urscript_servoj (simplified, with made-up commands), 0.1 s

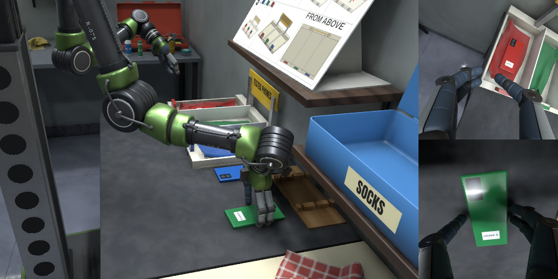R joints 37 12 77 34 -109 60, 458 -432 21, 3 -2 -100, -5 -100 2, 78, tips 0 -48 146, 12 47 146, -12 47 147. L joints 38 -11 120 58 -101 71, 444 329 164, 49 -5 -87, 20 -96 17, 21, tips 0 20 145, 12 -18 146, -12 -18 146. Torso joints 666. Base. Camera 72 -1087 625, 31 82 -47, 94 -34 3
right: servoj([0.6482, 0.2152, 1.3384, 0.5979, -1.8958, 1.0558])
right: rq_move(98)
right: set_thumb([0.000, -0.048, 0.146])
right: set_index([0.012, 0.047, 0.146])
right: set_middle([-0.012, 0.047, 0.147])
left: servoj([0.6663, -0.1871, 2.0868, 1.0047, -1.7584, 1.2468])
left: rq_move(214)
left: set_thumb([0.000, 0.020, 0.145])
left: set_index([0.012, -0.018, 0.146])
left: set_middle([-0.012, -0.018, 0.146])
set_torso([0.666])
set_base([0.000, 0.000, 0.0000])

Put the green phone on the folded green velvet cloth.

right: servoj([0.6485, 0.2164, 1.3279, 0.5963, -1.8876, 1.0502])
right: rq_move(97)
right: set_middle([-0.012, 0.046, 0.147])
left: rq_move(212)
left: set_middle([-0.012, -0.019, 0.147])
set_base([0.000, 0.000, 0.0001])
